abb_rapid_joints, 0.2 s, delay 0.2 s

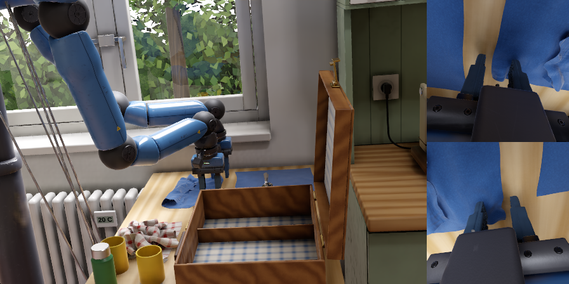R joints -21 8 87 0 -95 -36, 463 -72 27, 0 0 -100, 84 -55 0, 36. L joints -17 26 61 0 -87 -105, 564 64 28, 0 0 -100, -84 54 0, 36. Torso joints 770. Base. Camera -185 -1514 659, 41 87 -28, 89 -45 -10
T_ROB_R: MoveAbsJ [-20.6,8.3,86.6,-0.1,-94.7,-36.3], vmax, fine, tool0;
T_ROB_R: g_MoveTo 36.0;
T_ROB_L: MoveAbsJ [-17.3,25.8,61.3,0.2,-87.0,-105.5], vmax, fine, tool0;
T_ROB_L: g_MoveTo 36.1;
Set_torso [770.3];
Set_base [0.0,0.0,0.0];

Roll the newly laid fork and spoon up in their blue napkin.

T_ROB_R: MoveAbsJ [-20.9,8.7,84.4,-0.1,-92.9,-36.1], vmax, fine, tool0;
T_ROB_L: MoveAbsJ [-18.1,25.4,60.4,-0.3,-85.5,-104.6], vmax, fine, tool0;
Set_base [0.0,-0.1,0.0];
